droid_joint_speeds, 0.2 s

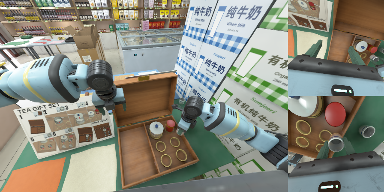R joints 62 48 -54 113 61 -98 6, 427 -256 103, 1 0 -100, 73 -68 1, 45. L joints 117 30 -92 110 87 -89 90, 463 102 279, 17 3 -98, 17 -99 0, 85. Torso joints 459. Base. Head -6 42. Camera 164 -8 632, 74 -7 -67, -10 -100 0

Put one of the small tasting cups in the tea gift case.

[-0.26, -0.12, -0.11, 0.61, -0.21, -0.14, 0.78, 0.64, 0.00, 0.00, 0.00, 0.00, 0.00, 0.00, 0.00, 0.23, 0.000, 0.000, 0.000, 0.00, 0.00, 0.00]
